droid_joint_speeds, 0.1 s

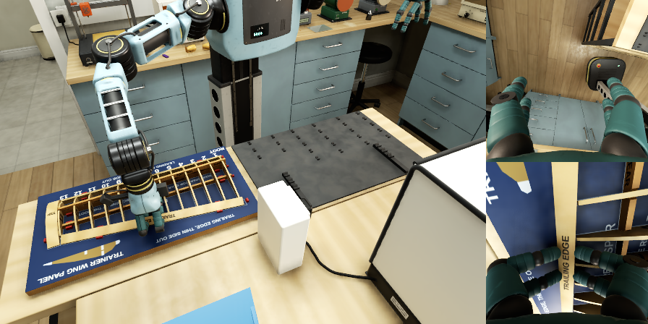R joints 50 79 -65 71 -91 74 9, 420 -575 874, 0 2 -100, -94 33 1, 14, tips 19 -15 108, 19 16 109, -19 16 109, -19 -15 108. L joints 57 115 -46 111 -73 97 -87, 303 505 1111, 0 0 -100, 0 -100 0, 112, tips 19 66 131, 19 -66 131, -19 -66 131, -19 66 131. Torso joints 730. Base. Camera 946 -637 1482, -64 40 -66, 55 83 -3

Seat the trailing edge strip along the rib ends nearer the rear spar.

[0.00, 0.00, 0.00, 0.00, 0.00, 0.00, 0.00, 0.91, 0.000, -0.018, 0.018, 0.000, 0.000, 0.000, 0.000, 0.017, 0.008, 0.000, -0.026, 0.020, 0.00, 0.00, 0.00, 0.00, 0.00, 0.00, 0.00, 0.00, 0.000, 0.000, 0.000, 0.000, 0.000, 0.000, 0.000, 0.000, 0.000, 0.000, 0.000, 0.000, 0.000, 0.000, 0.000, 0.00]
